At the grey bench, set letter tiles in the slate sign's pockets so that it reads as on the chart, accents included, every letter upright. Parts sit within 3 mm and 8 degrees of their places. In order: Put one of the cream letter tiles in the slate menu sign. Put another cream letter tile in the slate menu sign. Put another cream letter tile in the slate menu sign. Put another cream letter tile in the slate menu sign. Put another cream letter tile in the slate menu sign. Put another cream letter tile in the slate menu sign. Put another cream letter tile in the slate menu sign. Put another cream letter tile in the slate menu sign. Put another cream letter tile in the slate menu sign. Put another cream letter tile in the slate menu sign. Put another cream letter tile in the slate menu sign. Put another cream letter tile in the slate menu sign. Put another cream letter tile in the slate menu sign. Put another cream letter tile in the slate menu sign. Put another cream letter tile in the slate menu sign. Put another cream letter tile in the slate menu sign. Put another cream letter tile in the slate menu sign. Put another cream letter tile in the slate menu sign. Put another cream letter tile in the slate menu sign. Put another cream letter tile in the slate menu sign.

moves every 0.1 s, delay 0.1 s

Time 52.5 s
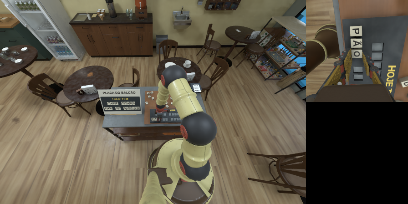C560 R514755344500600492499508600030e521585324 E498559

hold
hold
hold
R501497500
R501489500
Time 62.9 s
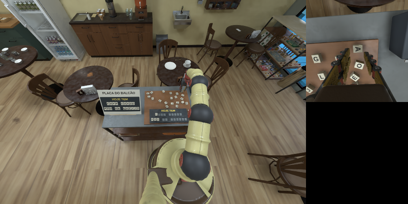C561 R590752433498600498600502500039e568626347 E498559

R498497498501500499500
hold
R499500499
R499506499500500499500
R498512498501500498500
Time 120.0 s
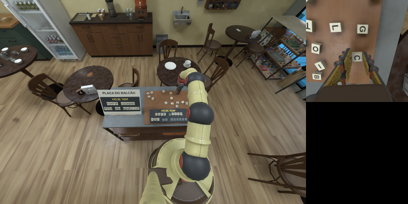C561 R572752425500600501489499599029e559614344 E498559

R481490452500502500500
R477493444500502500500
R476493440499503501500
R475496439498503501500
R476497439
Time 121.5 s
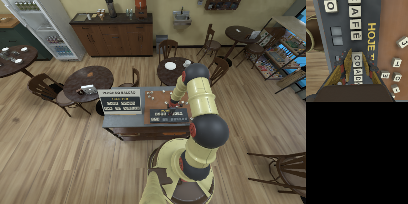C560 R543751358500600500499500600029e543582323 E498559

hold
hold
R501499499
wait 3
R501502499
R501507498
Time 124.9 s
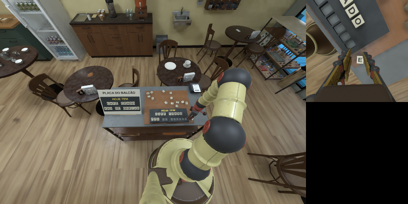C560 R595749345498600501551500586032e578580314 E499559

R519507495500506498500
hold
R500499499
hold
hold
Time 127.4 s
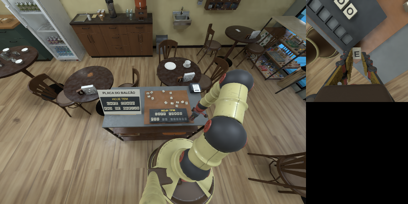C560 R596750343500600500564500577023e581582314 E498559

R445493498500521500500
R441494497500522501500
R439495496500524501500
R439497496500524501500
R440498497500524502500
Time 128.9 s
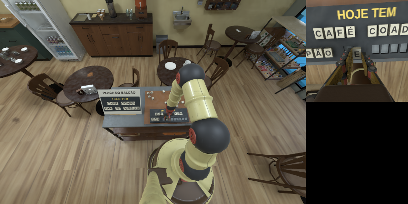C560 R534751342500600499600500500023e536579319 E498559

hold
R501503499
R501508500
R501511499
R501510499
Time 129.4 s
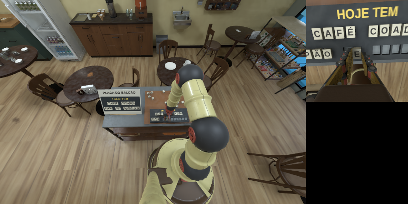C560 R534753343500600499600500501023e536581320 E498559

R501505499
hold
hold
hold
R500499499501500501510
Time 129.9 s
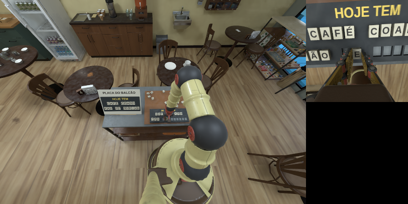C560 R534756342500600499600500501024e535584322 E498559

R500499499501500501506e499500506
R500498500500500500500e499502506
R500498500e499502504
Re500502502
hold
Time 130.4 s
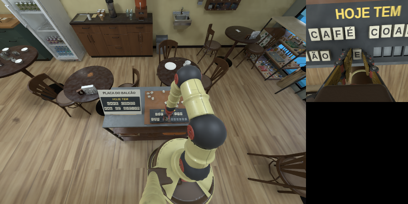C560 R534756342500600500600500501030e535584323 E498559

R501496499
R501489499
R500482500
R495482508500499500500
R488487519500499500509
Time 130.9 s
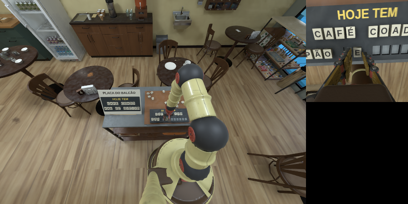C560 R533751343500600500600500501030e535581321 E498559

R479491534500498500500
R473494544
R469495552500498501500
R467496554500498501500
R466496554501497501500
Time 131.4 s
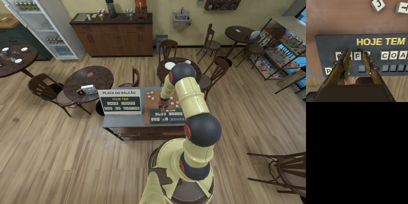C560 R521748365500600499600500504037e529581324 E498559

R466496553501497500500
R467497554501498500500
R466499555501498501500
R466500555501497501500
R467501554
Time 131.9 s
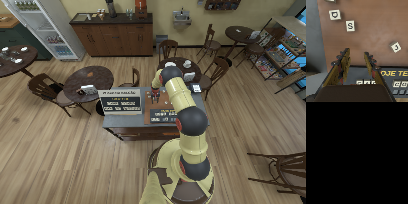C560 R503748394501600499600500509039e520593332 E498559

R469502550501498501500
R473503544501498501500
R479504533502498501500
R487505521
R495503509
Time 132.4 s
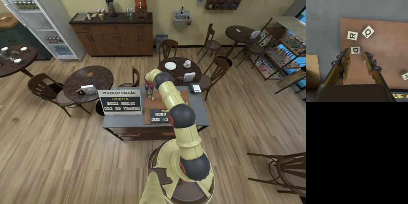C561 R489751417500600499599500513039e513611340 E498559

hold
hold
hold
R501499499
hold
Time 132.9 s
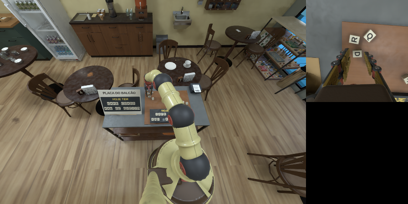C561 R488751419500600500599500513039e512614341 E498559

hold
R502498499
R502498499
hold
hold
R501506499
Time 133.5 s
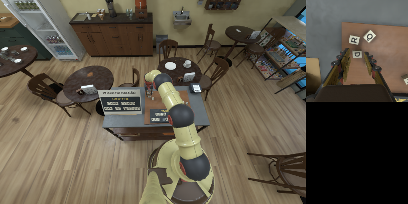C561 R488752419500600500599500513039e512614341 E498559

R501513499500499500500
R502516498
R501512499500500500488
R501507498
hold
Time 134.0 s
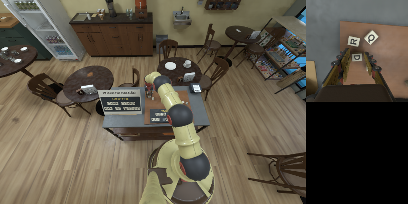C561 R488758419500600499599500513039e512619342 E498559

R501497499
hold
hold
R501496499
R501486499500500500496
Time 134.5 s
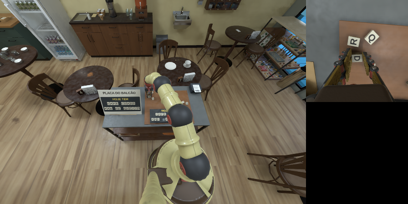C561 R488759419500600500599500513029e512620343 E498559

R502476497500499500500
R506476489500495500500
R512484478500489500500
R519490465500482500500
R523491456499476500500
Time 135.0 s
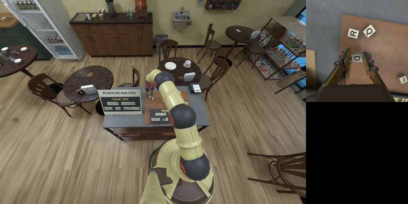C561 R491751413500600501597500524029e513610340 E498559

R527493449499473499500
R528494446499471499500
R529495444499470500500
R529496444499470500500
R530498444499470500500
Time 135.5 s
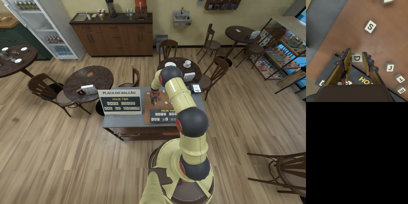C560 R504748386500600501572500569029e519592331 E498559

R529499444499470499500
R529500444499470499500
R529500445500470499500
R527501449500472500500
R524502454499475500500
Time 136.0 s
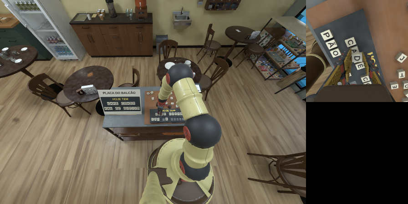C560 R519748357500600501525499597029e526581322 E498559

R519505465499481499500
R512507476499487499500
R506504488499493500500
hold
hold
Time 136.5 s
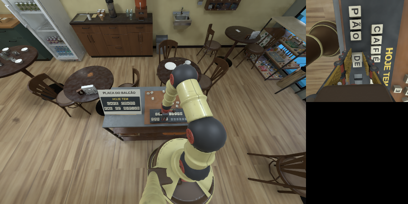C560 R525751344500600500499500600029e529580320 E498559

hold
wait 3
R501498498
hold
hold
hold
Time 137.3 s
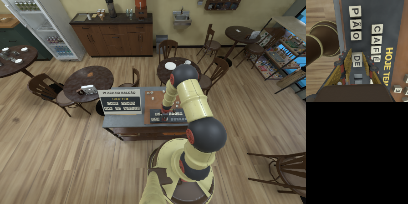C560 R525751344500600499499501600029e530580319 E498559

R501503500
R501508500
R501511499
R501510499501500500500
hold
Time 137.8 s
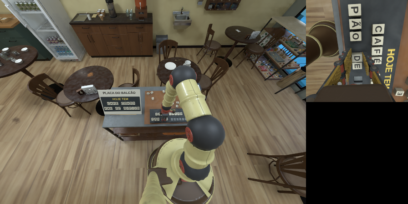C560 R525755344500600499499501600029e529583321 E498559

R501500499
hold
hold
R501499499500500500510
R501499499500500500506
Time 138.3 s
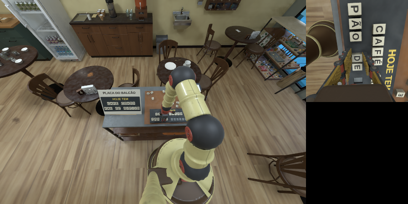C560 R525756344500600500499500600029e529584322 E498559

hold
hold
hold
hold
R501493499
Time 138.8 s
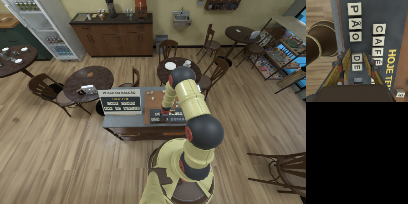C560 R525756344500600500499500600035e529584322 E498559

R501484499
R499481503500505500500
R497486510500514500500
R494491520500526500503
R490494532500538501500
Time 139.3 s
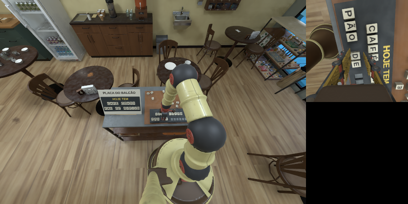C560 R524750347500600500513500599036e529580320 E498559

R487495538499547501500
R486495541499551500500
R486495543500553500500
R486495543501555500500
R486496542501555501500
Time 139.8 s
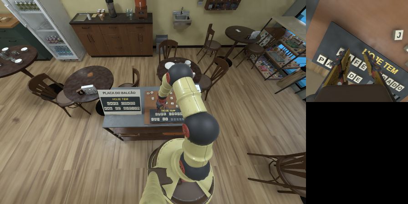C560 R517748368500600499585500552038e526583324 E498559

R486497543500555501500
R486498543500555501500
R486498543500554500500
R486498543501554500500
R486498543501555500500
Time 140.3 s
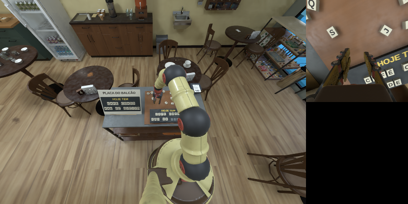C560 R510748391500600499589499455038e523591332 E498559

R486499542501555500500
R485500542501554500500
R485500543501554501500
R486501543501555501500
R487501541501553500500
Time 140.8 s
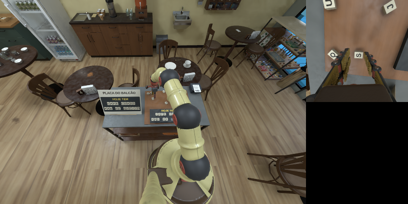C561 R502749415500600499510499400038e520605340 E498559

R488502537501548500500
R490503531501540501500
R493504521501529501500
R497503512501517500500
R500500504502507500500
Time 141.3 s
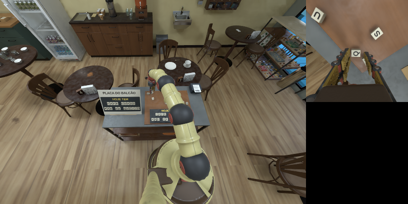C561 R497751431500600498441498419039e518622346 E498559

hold
hold
hold
R500506499500500500500
R500514499
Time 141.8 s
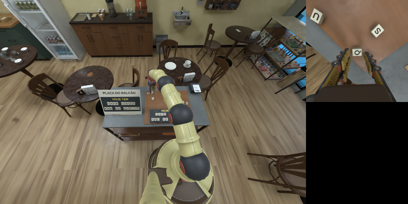C561 R496752433500600500439500421038e518623346 E498559

R501517498
R501513499500500500488
R501506498
hold
hold
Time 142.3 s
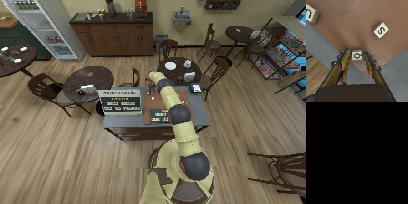C561 R496759432500600499439499421038e517630347 E498559

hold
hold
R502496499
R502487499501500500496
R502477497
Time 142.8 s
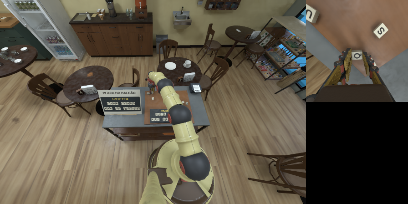C561 R496758432500600499439499421029e517630347 E498559

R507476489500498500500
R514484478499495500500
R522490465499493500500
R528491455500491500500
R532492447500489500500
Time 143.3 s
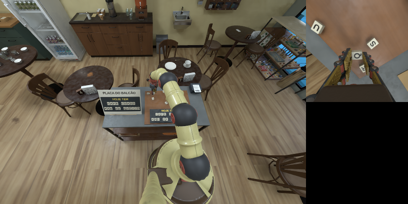C561 R503750421500600500445500417029e520614343 E498559

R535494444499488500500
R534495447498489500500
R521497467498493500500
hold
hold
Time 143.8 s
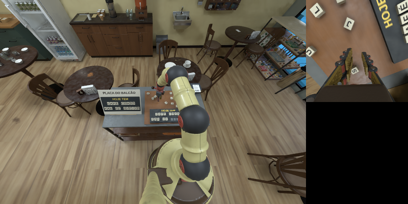C560 R516748400499600500460500408026e527595336 E498559

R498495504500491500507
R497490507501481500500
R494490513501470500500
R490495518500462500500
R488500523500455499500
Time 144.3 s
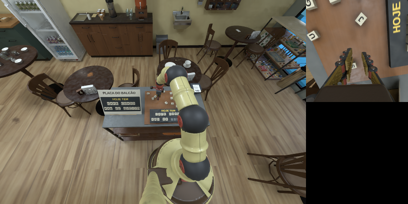C560 R514746404499600500492500400026e526595336 E498559

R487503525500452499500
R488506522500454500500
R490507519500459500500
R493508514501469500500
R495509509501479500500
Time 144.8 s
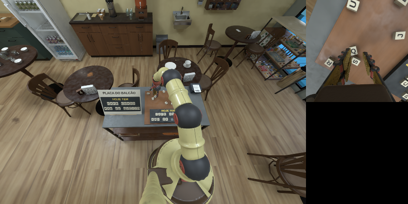C561 R508750416500600499566499425033e523606341 E498559

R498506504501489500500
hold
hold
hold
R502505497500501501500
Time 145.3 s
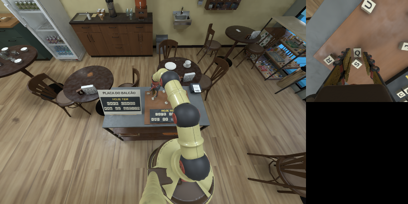C561 R506752418501600500576499435033e522610342 E498559

R502512497
R502516497
R501512499500500500488
R501506499
hold
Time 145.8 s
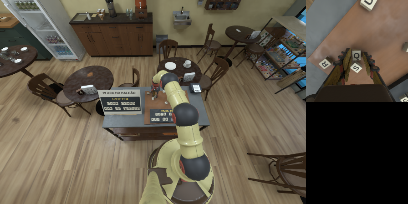C561 R507759417500600499576499434033e522615343 E498559

hold
hold
hold
R501496499
R501487499500500500496
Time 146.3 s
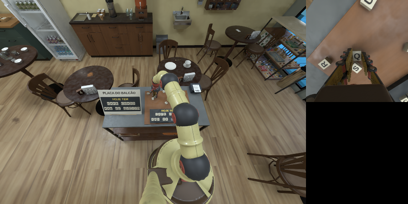C561 R507759417500600499576499434024e522615344 E498559

R502477497
R506477490500498500500
R513484479500495500500
R521490466500491500500
R527491457500488500500
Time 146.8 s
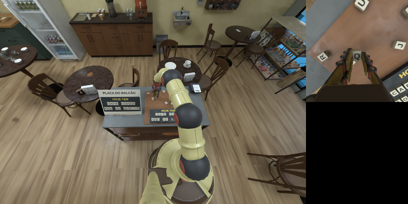C561 R510751411500600500579500438023e524606340 E498559

R530492450499486500500
R532494447499485500500
R533496446499485500500
R533497446499485499500
R533497446499485499500
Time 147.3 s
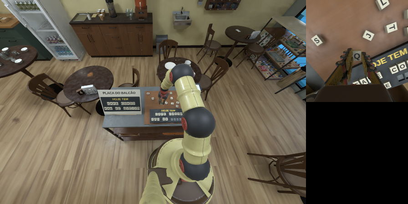C560 R525748385499600500592501461023e531590332 E498559

R533498446499485499500
R533499445499485500500
R533500446499485500500
R531501450499486499500
R527503455499488499500
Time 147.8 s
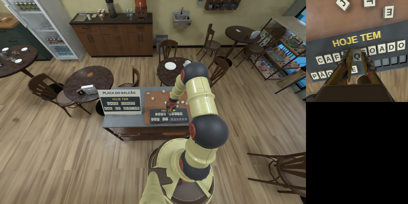C560 R542748357499600500599501488023e541580323 E499559

R520505466500490499500
R514506477500493500500
R507504488
hold
hold
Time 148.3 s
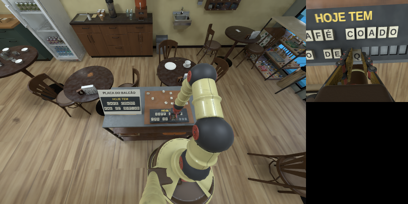C560 R549751344500600500600500501023e547580320 E498559

hold
hold
hold
R501503499500499500500
R501508499
R500511499
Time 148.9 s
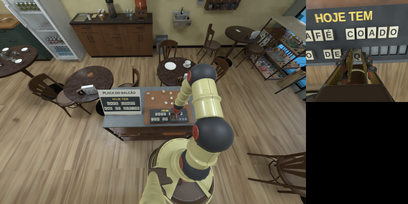C560 R549752344500600499600500501023e548580321 E498559

R500510499
R501506499
hold
hold
hold
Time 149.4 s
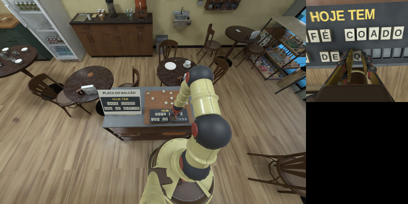C560 R549756343500600499600500501023e548584323 E498559

R501498499500500500510
R501498499500500500506
hold
hold
hold
hold
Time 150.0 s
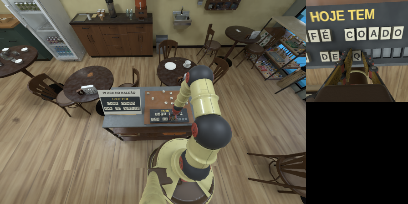C560 R549756344500600500600500501029e548584323 E498559

R501494499
R500485499
R499481505500502500500
R498485514500506500500
R496490527500511500510
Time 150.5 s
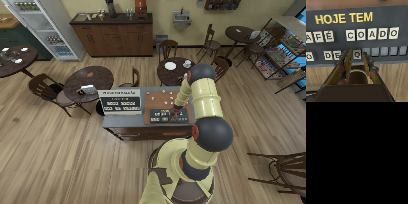C560 R549751345500600500600500499030e547580321 E498559

R494493541500517500500
R492495551500521500500
R491496556500523500500
R491495557500523500500
R491495557501523500500
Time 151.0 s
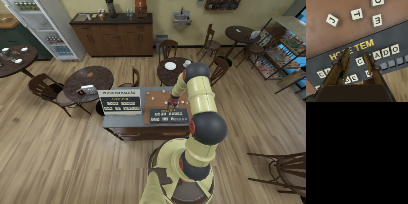C560 R545748370500600499594499465040e544583326 E498559

R491497556501524501500
R491498557501524501500
R491499557501523500500
R491499558501523500500
R491500557501524500500
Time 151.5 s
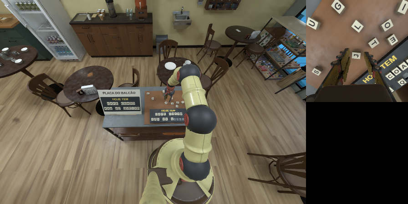C560 R540748401500600498570499429040e541594336 E498559

R491501557501524500500
R492502554501522500500
R492502551502521501500
R494503541502517501500
R496505529502512500500
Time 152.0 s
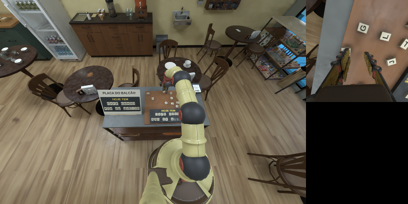C561 R536750430500600498535498406040e539613346 E498559

R498505516502507500500
hold
R501498499501501500500
hold
hold
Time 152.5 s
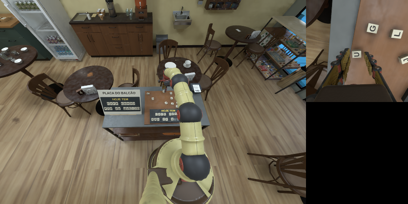C561 R535752436500600499526499404040e539622349 E498559

R500506499
R500514500
R501517498
R501513499501500500487
R501506498
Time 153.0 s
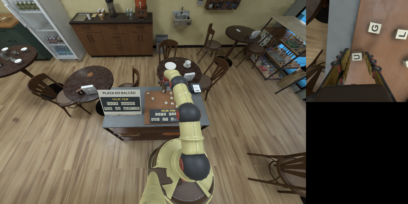C561 R535758436500600499527499404040e538627349 E498559

hold
hold
hold
hold
hold
